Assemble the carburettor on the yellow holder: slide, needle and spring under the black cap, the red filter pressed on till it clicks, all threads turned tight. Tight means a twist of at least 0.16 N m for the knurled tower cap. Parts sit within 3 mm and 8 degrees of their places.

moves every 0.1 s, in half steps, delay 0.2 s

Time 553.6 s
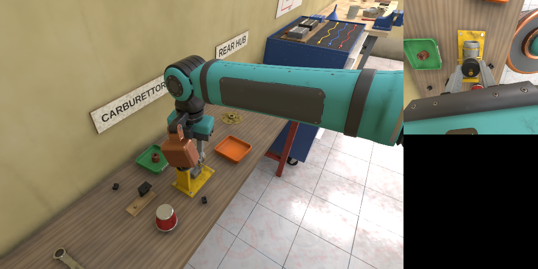C540 R493614362500600500594500465035

hold
R503498499500544500500
R503498499500588500500
R503498499500622500500
R503498499502630501500
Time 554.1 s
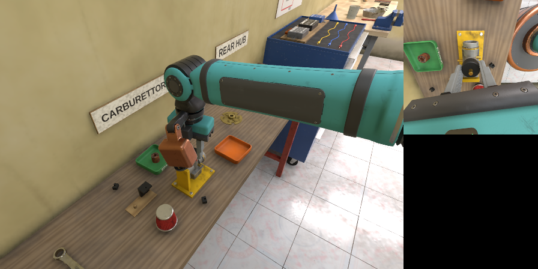C540 R493614362500600500584500446035

R503498499502632501500
R503498499502628501500
R503498499500604500500
R503498499501574498500
R503498499501554498500
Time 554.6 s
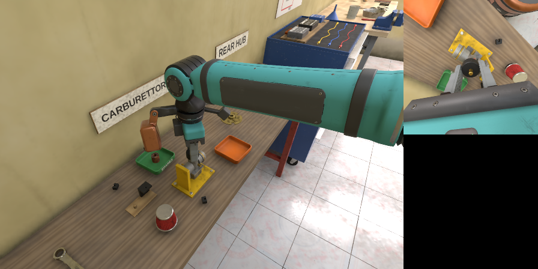C540 R493614362500600500506500400035

R503498499500546500500
R503498499502544501500
R503498499502548501500
R503498499500572500500
R503498499500602500500
